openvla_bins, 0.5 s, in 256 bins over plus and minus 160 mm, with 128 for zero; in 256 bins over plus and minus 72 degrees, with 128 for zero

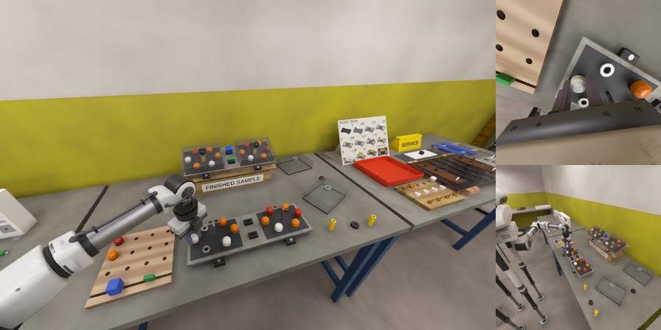R -187 251 572, -1 84 54, 54 -45 71, 26. Base. Camera 578, 0 -85 -53

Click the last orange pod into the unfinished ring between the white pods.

128 129 128 128 128 128 97 128 128 128
